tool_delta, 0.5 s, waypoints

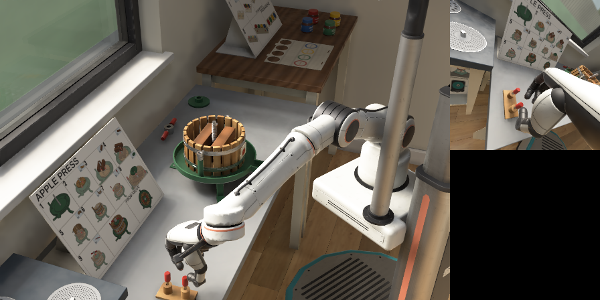R -99 1065 1023, 0 100 0, -60 0 80, 13, tips 24 42 155, 25 91 157, 9 62 105, -14 57 94, -30 55 85. Base. Camera 1148, 0 56 83, 100 0 0

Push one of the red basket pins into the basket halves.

R501505532500499501499t500500500i500500500m500500499r500500500l500500500 B500500500
